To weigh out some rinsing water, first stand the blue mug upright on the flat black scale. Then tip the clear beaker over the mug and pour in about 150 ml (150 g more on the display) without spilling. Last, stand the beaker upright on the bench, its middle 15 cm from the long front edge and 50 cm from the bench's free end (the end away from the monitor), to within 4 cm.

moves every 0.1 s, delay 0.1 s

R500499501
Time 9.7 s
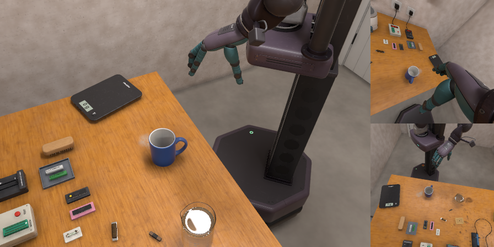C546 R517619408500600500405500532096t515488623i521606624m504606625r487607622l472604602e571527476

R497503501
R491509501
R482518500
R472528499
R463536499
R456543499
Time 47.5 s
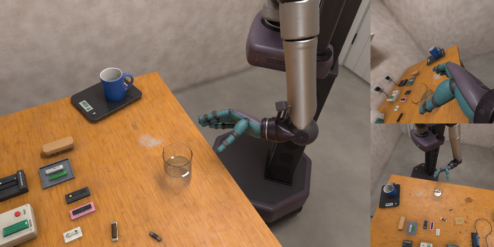C546 R517663400411529465463500593096t515487623i521606624m504606626r488607622l473602603e559572428

hold
hold
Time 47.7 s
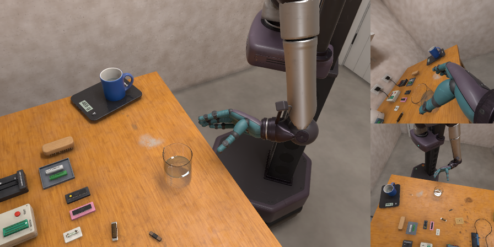C546 R517663400411529465463500593096t515487623i521606624m504606626r488607622l473602603e559572428

done
